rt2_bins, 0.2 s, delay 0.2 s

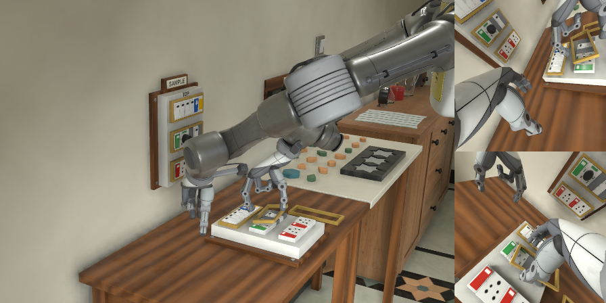R 511 96 96, -14 10 -99, 99 -5 -14, 67, tips 12 9 134, 25 92 135, 7 92 136, -11 44 71. L 640 249 100, 0 0 -100, -50 87 0, 83, tips 10 -1 134, 25 -101 136, 7 -100 136, -11 -44 71. Camera 269 1413 647, 25 -92 -29, -96 -26 2

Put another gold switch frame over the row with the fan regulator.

0 127 128 119 126 130 128 90 128 128 128 128 128 128 128 128 128 128 128 128 128 128 128 128 128 128 50 128 128 128 128 128 128 128 128 128 128 128 128
